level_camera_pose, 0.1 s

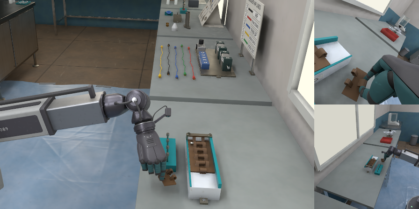R 36 647 837, 16 99 5, 27 0 -96, 0, tips 15 34 121, 16 62 122, 7 32 72, -8 28 66, -17 31 57. Base. Camera 1583, 2 44 90, 100 -4 0
R509662459516599505527500404000t500500500i500500500m500500500r500500500l500500500 B500500500

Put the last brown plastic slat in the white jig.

R511657458515599508541501409000t502513495i502487497m500500499r500500499
